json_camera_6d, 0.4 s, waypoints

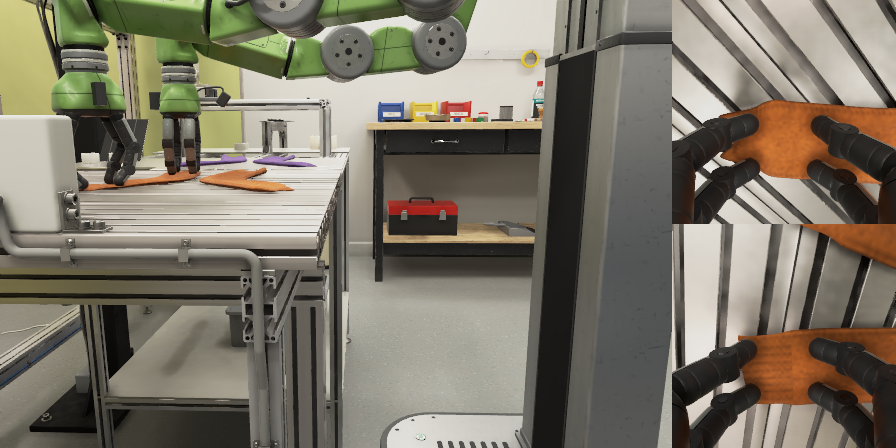R -284 -108 962, 0 98 19, 15 19 -97, 36, tips 18 -26 146, 18 26 146, -18 26 146, -18 -26 146. L -354 -68 760, 0 98 19, 71 -14 69, 36, tips 18 26 147, 18 -26 146, -18 -26 146, -18 26 146. Base. Camera 891, -1 -98 -19
{"right": {"position": [-0.284, -0.108, 0.962], "rotation": [0.988, -0.032, 0.148, 0.151, 0.186, -0.971], "gripper": 0.036, "thumb": [0.018, -0.026, 0.146], "index": [0.018, 0.026, 0.146], "middle": [-0.018, 0.026, 0.146], "ring": [-0.018, -0.026, 0.146]}, "left": {"position": [-0.354, -0.068, 0.760], "rotation": [-0.704, -0.133, 0.698, 0.710, -0.137, 0.691], "gripper": 0.036, "thumb": [0.018, 0.026, 0.147], "index": [0.018, -0.026, 0.146], "middle": [-0.018, -0.026, 0.146], "ring": [-0.018, 0.026, 0.146]}, "base": [0.000, 0.000, 0.000]}

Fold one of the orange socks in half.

{"right": {"position": [-0.284, -0.102, 0.961], "rotation": [0.988, -0.035, 0.148, 0.152, 0.185, -0.971], "gripper": 0.027, "thumb": [0.018, -0.021, 0.146], "index": [0.018, 0.021, 0.146], "middle": [-0.018, 0.022, 0.146], "ring": [-0.018, -0.021, 0.146]}, "left": {"position": [-0.352, -0.064, 0.763], "rotation": [-0.704, -0.128, 0.698, 0.710, -0.141, 0.690], "gripper": 0.026, "thumb": [0.018, 0.021, 0.147], "index": [0.018, -0.021, 0.146], "middle": [-0.018, -0.021, 0.146], "ring": [-0.018, 0.022, 0.146]}, "base": [0.000, 0.000, 0.000]}
